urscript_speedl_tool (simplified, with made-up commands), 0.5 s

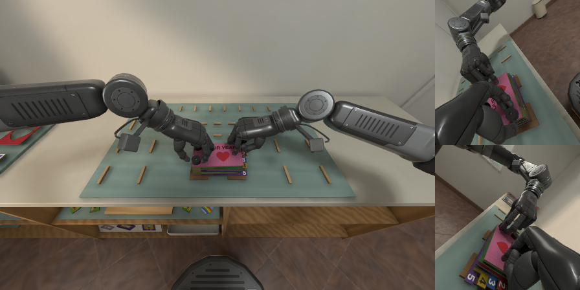R 56 343 273, -35 94 0, -94 -35 -1, 0, tips 21 44 80, 17 50 125, 6 43 74, -10 40 66, -22 39 60. L -64 338 249, 0 100 1, -99 0 -10, 30, tips 15 -24 124, 24 -68 126, 6 -70 125, -10 -40 66, -21 -39 59. Base. Head 0 36. Camera 420, 0 75 66, 100 0 0

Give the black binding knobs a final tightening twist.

right: speedl(in_tool([0.001, -0.008, 0.021, 0.00, 0.00, 0.00]), a=5)
right: rq_move(255)
right: set_thumb([0.000, 0.000, 0.000])
right: set_index([0.000, 0.000, 0.002])
right: set_middle([0.000, 0.000, 0.000])
right: set_ring([0.000, 0.000, 0.000])
right: set_little([0.000, 0.000, 0.000])
left: speedl(in_tool([0.003, -0.002, 0.001, 0.00, 0.02, 0.02]), a=5)
left: rq_move(198)
left: set_thumb([0.000, 0.001, 0.000])
left: set_index([0.000, -0.001, -0.002])
left: set_middle([0.000, 0.011, 0.000])
left: set_ring([0.000, 0.000, 0.000])
left: set_little([0.000, 0.000, 0.000])
set_base([0.000, 0.000, 0.000])
set_head([0.00, 0.00])
